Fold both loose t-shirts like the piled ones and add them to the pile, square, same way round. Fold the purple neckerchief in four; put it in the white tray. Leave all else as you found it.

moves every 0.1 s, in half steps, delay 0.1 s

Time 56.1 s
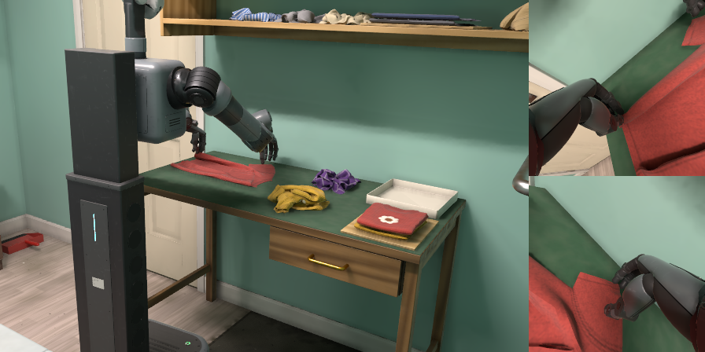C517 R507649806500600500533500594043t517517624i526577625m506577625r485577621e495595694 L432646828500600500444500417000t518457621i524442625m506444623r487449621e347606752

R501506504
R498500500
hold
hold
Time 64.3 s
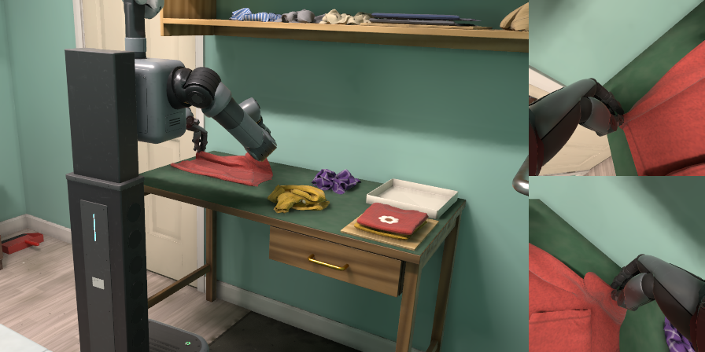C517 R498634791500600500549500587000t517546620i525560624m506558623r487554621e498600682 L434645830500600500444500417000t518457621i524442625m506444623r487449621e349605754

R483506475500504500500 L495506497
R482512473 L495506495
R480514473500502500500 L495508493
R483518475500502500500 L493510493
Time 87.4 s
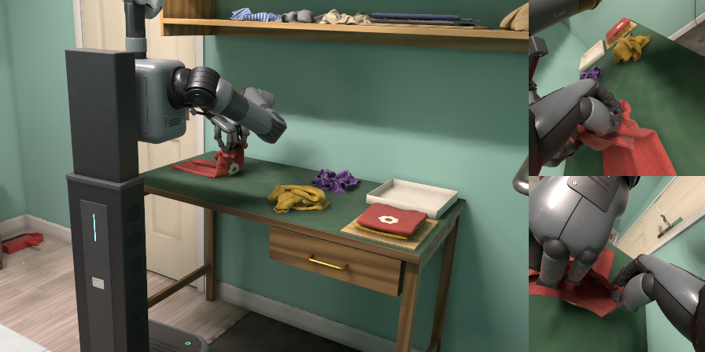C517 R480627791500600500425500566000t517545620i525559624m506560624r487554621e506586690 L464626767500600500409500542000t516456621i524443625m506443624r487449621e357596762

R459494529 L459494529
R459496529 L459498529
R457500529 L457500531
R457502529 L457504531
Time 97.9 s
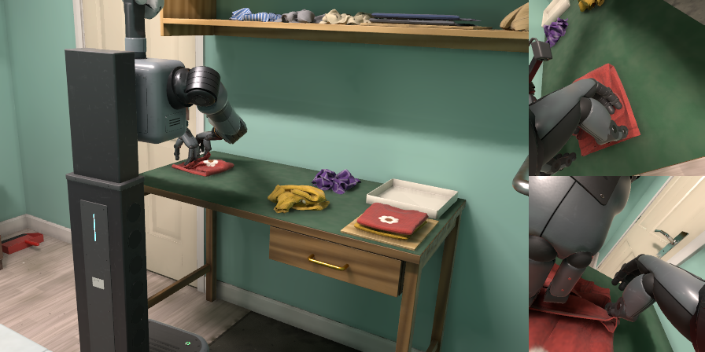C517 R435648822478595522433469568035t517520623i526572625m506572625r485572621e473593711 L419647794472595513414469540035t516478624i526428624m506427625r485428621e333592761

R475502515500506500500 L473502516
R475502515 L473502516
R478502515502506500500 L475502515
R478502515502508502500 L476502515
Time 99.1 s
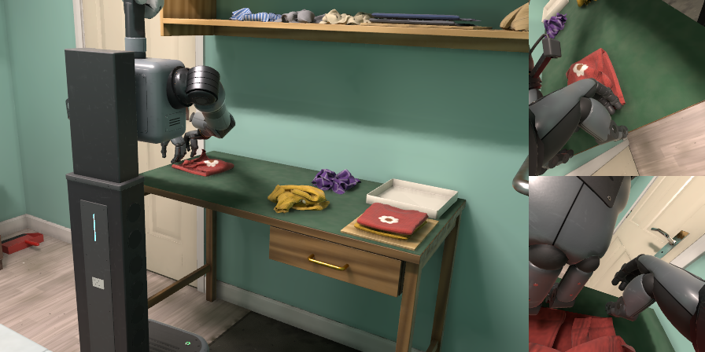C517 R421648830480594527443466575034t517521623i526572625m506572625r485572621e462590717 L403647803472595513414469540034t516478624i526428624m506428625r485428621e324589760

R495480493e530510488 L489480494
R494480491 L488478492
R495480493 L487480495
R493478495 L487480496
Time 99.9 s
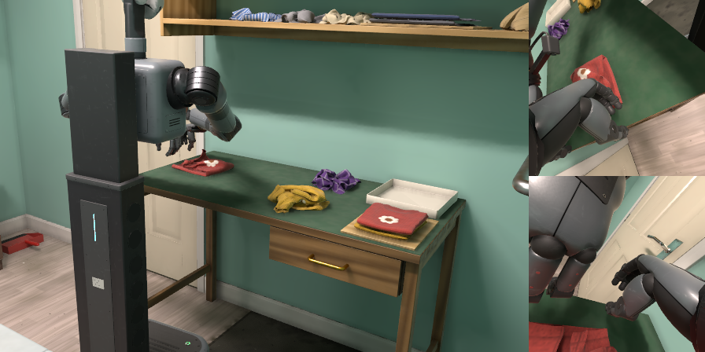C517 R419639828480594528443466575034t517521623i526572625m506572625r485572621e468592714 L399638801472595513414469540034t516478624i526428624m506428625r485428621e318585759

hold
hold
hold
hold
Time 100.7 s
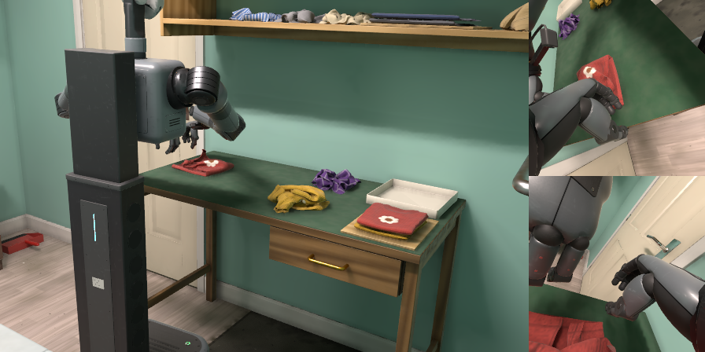C517 R424636826481595524441469575034t517521623i526572625m506572625r485572621e471591713 L398636799473596509408472528034t516478624i526428624m506428625r485428621e315585757

R543480489493492493500 L496484482498464492500
R541480490493492493500 L496484482498464490500
R543480489493492493500 L495484485500464492500
R542478487493492493500 L497486484500464492500
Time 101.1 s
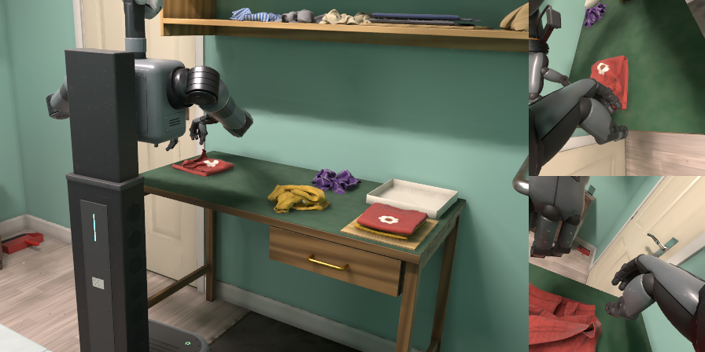C517 R433631824485597518435476572034t517521623i526572625m506572625r485572621e478588713 L398632795478597502403478502034t516478624i526428624m506428625r485428621e309585752

R540478488493492493500 L496486482500464492500
R541480490493492493500 L496484482498464492500
R539482490493492493500 L497486484498464492500
R537486491493494493500 L497490486500464492500
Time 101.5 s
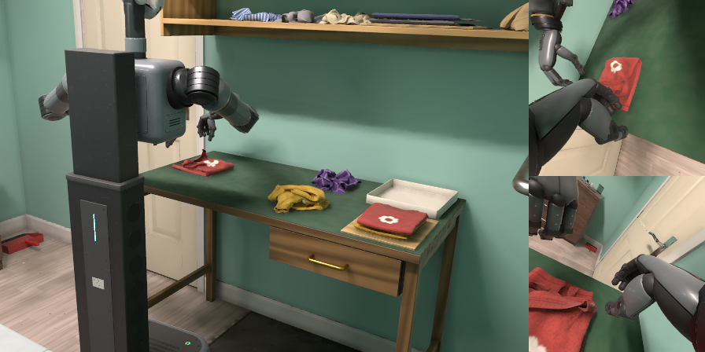C517 R443626821488599513430483569034t517521623i526572625m506572625r485572621e483584713 L398628791484599497405483475034t516478624i526428624m506428625r485428621e304586746

R535490491493494495500 L500492488503464493500
R529494492495494497500 L504494487503466495500
R525498493497494496500 L506496489503468495500
R525500493497496495500 L506498491503468495500
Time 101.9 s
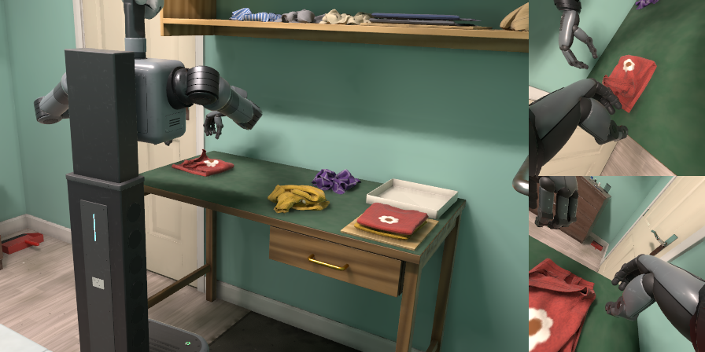C517 R450624818491599508426488566034t517521623i526572625m506572625r485572621e486581713 L399626788489599495414488451034t516478624i526428624m506428625r485428621e302588741

R523500493497496495500 L506500491503466495500
R523502491495494495500 L506498491505466497500
R523502493495494495500 L506498491505468497500
R523502493497494496500 L506500489503468495500
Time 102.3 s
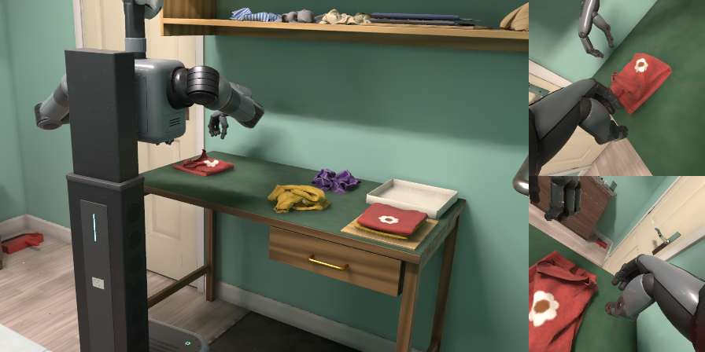C517 R456624816494600505423492564034t517521623i526572625m506572625r485572621e488579713 L401625786493600496428492431034t516478624i526428624m506428625r485428621e303592738

R523502493497496496500 L506500489503468495500
R525502491495496495500 L506498491504468497500
R523500491495494495500 L506498491504466497500
R523500493497494496500 L506500491504466497500
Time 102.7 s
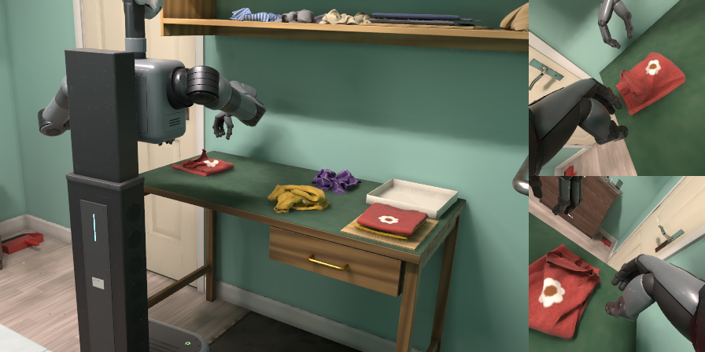C517 R462624814497600502421497561034t517521623i526572625m506572625r485572621e489578713 L403625784497600497447496415034t516478624i526428624m506428625r485428621e306598736

R523502493497494496500 L506500491505468495500
R521502494497496496500 L506498491505470495500
R511500496497498496500 L503500493502480498500
R504500499
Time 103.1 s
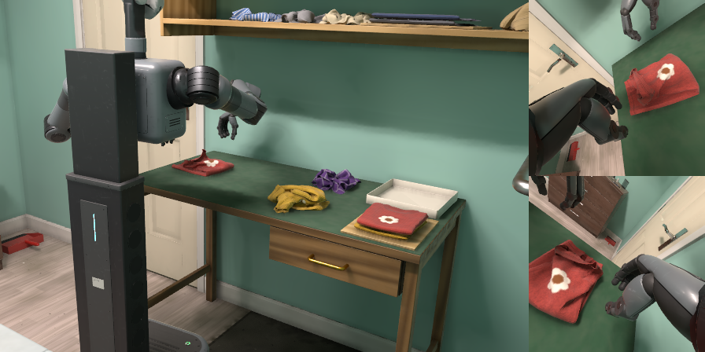C517 R467624813500600501419499558034t517521623i526572625m506572625r485572621e490576713 L405624782501600500468500405034t516478624i526428624m506428625r485428621e311603735

hold
hold
hold
R498502500
R489504494503500504500t500494500i501506500m500506500r499506500 L487502509500502500500
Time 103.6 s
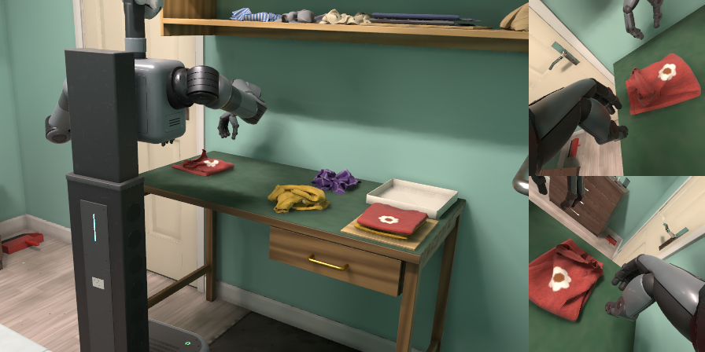C517 R467624813500600500419500558034t517521623i526572625m506572625r485572621e490576713 L405624782500600500469500405034t516478624i526428624m506428625r485428621e312604735

R471508485508500509500t500488500i501512500m500512500r499512500e526524468 L465504521500504500500
R459508478511502512500t500484500i501516500m500516500r499513500 L449506529500504500500
R454508473511502514500t500482500i502517500m500517500r499516500 L445506529500504500500
R452508473511502516500r499512500 L445506531500504500500
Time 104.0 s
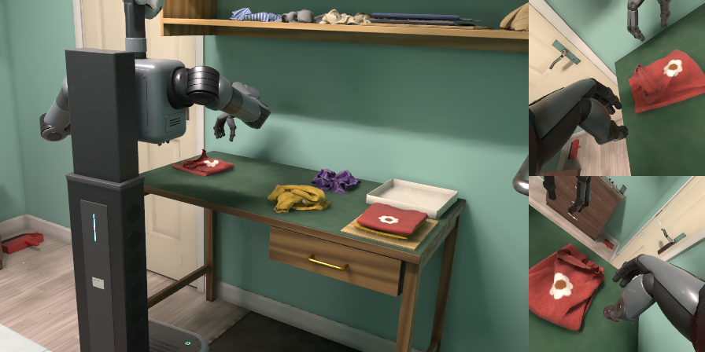C517 R462625810495600505419493558056t517511624i527583625m506583625r484583621e494580709 L399625785500600500467500406034t516478624i526428624m506428625r485428621e307601732

R454510475511502516500 L445506533500504500500
R454510475509500516500 L445508533500506500500
R454510475509500515500 L445506531e470472484
R454512475511502514500 L449506529500504500500
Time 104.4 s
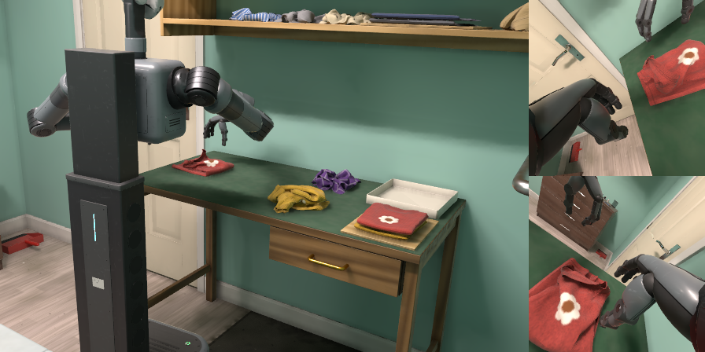C517 R452627804483598513421479558080t517498623i528595625m506595625r483594621e496589700 L388626792500600500464500407034t516478624i526428624m506428625r485428621e299596727

R456514476511502516500 L455506527502504500500
R462520481509502513500 L464504522502504500500
R467526486 L476504515
R469530490 L485504509
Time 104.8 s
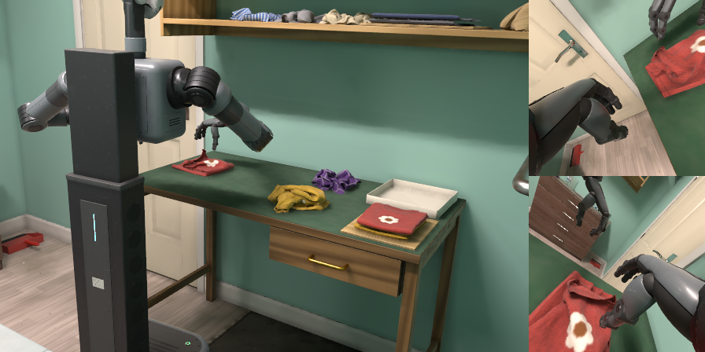C517 R442629800474594521425467557080t517498623i528595625m506595625r483595621e495596693 L379626797500600500461500408034t516478624i526428624m506428625r485428621e294591723

R474534493
R479532496
R485530499
R488528502
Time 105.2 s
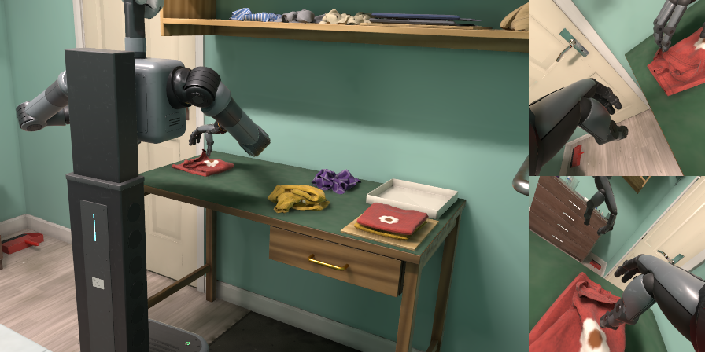C517 R437636798473594521425466557080t517498623i528595625m506595625r483595621e493599691 L377627798500600500461500408034t516478624i526428624m506428625r485428621e294591723

R489524504
R485520509
R482516512
R478512515
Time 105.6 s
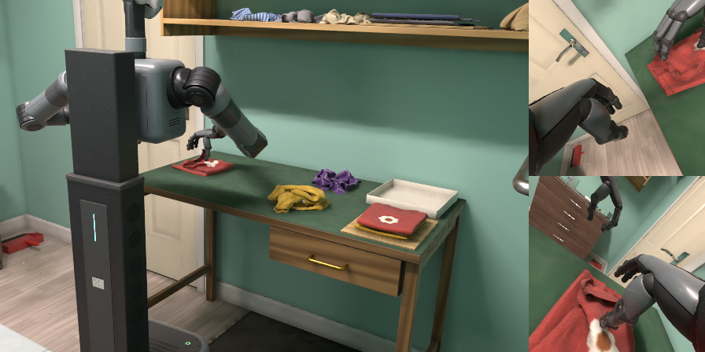C517 R435641798473594521425466557080t517498623i528595625m506595625r483595621e490601692 L377627798500600500461500408034t516478624i526428624m506428625r485428621e294591723

R475512515
R473510518
R475508517500500500500
R475506517
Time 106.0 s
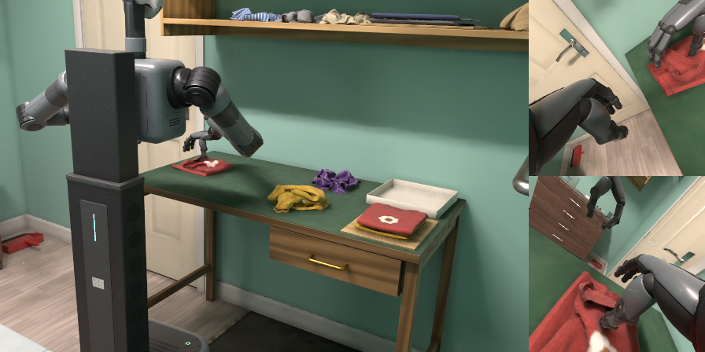C517 R430643802473594521425466557080t517498623i528595625m506595625r483595621e487601696 L377627798500600500461500408034t516478624i526428624m506428625r485428621e294591723

R473508518
R473508518
R471506518
R471504518
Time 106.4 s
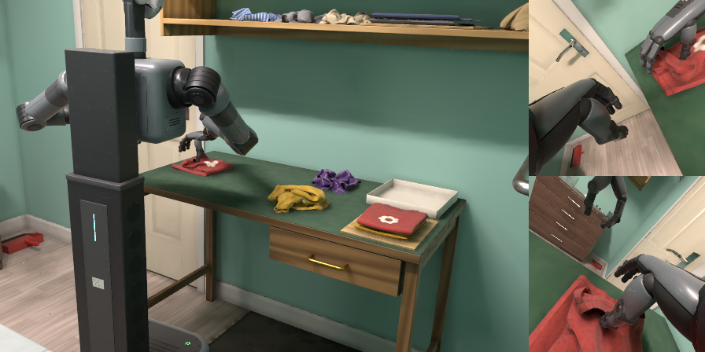C517 R425644805473594521425466557080t517498623i528595625m506595625r483595621e482600700 L377627798500600500461500408034t516478624i526428624m506428625r485428621e294591723

R471502518
R473502518
R473502518
R473504518
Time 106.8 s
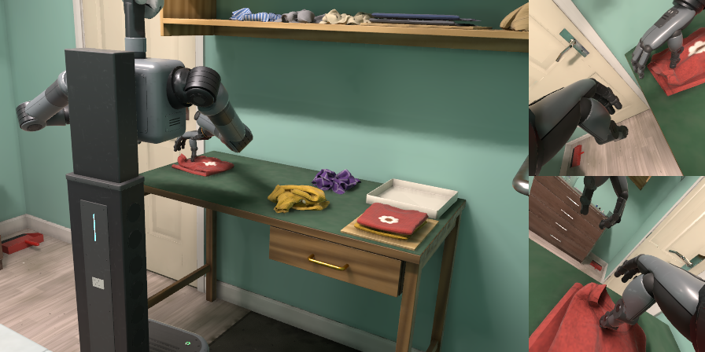C517 R419644809473594521425466557080t517498623i528595625m506595625r483595621e478599704 L377627798500600500461500408034t516478624i526428624m506428625r485428621e294591723

R473504518
R471504518
R471504518
R471502520
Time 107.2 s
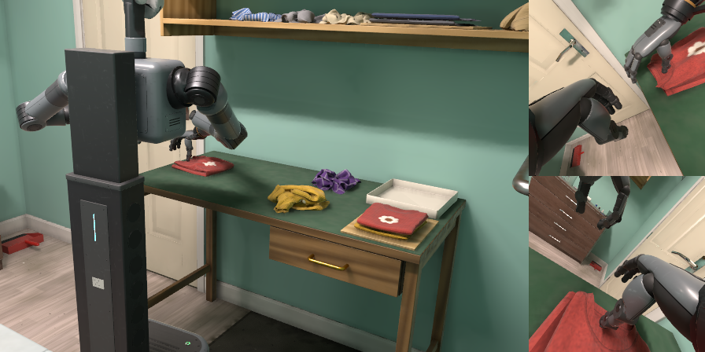C517 R413645812473594521425466557080t517498623i528595625m506595625r483595621e473597708 L377627798500600500461500408034t516478624i526428624m506428625r485428621e294591723

R471502518
R473500518
R475496517
R479488518
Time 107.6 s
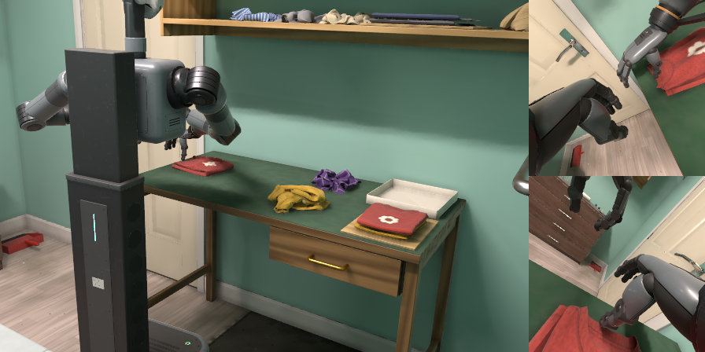C517 R408645816473594521425466557080t517498623i528595625m506595625r483595621e467594712 L377627798500600500461500408034t516478624i526428624m506428625r485428621e294591723

R485478517
R489468516
R493462516
R494468511
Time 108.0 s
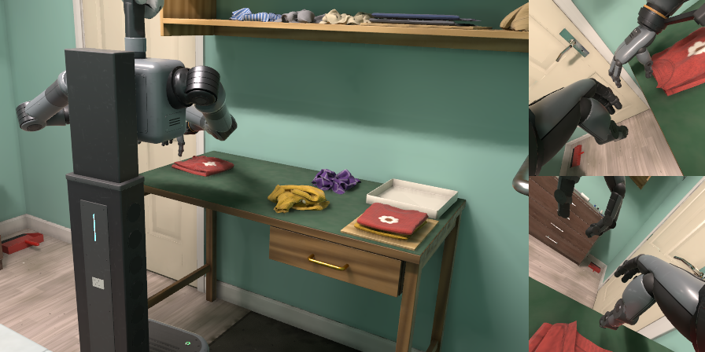C517 R405640820473594521425466557080t517498623i528595625m506595625r483595621e464591715 L377627798500600500461500408034t516478624i526428624m506428625r485428621e294591723

R495484507
hold
hold
hold
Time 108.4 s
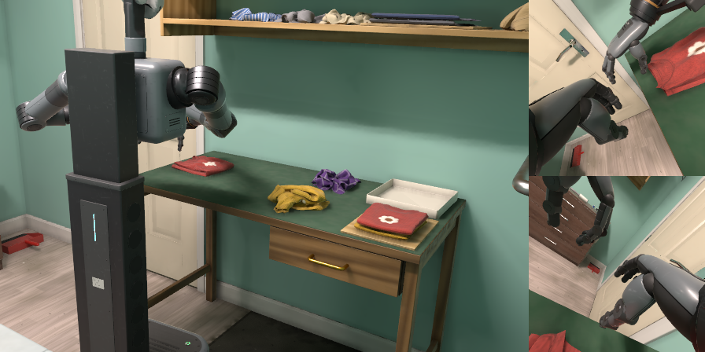C517 R404636821473594521425466557080t517498623i528595625m506595625r483595621e464589717 L377627798500600500461500408034t516478624i526428624m506428625r485428621e294591723

R523496502498498498500t500504500i500496500m500497500r500498500
R547490501495496495500t500510500i499491500m500491500r501492500
R559488500494496491500t500513500i499488500m500488500r501489500
R557486499494494491500t500512500i499488500m500488500r501489500
